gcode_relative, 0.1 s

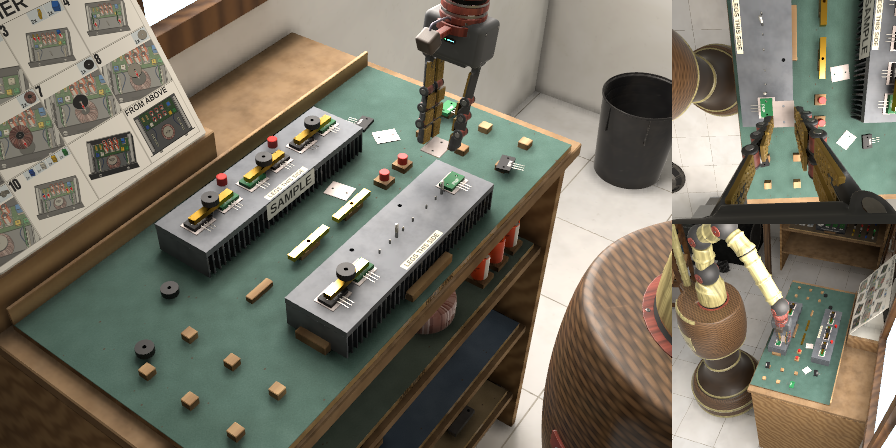R 185 -455 136, 12 7 -99, 60 -80 2, 31. Base. Camera 616 502 890, -20 -72 -67, -96 28 -2

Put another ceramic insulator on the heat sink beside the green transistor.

G91 G1 X6.5 Y14.9 Z-6.8 A0.0 B0.0 C-0.1 S27.6
